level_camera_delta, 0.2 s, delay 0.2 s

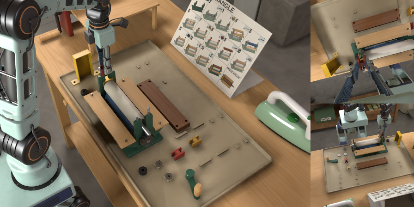R -176 903 974, 0 100 -1, 55 -1 -83, 25. Base. Camera 1112, 0 75 66, 100 0 0

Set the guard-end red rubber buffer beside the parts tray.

R496434512500500501475 B500500500
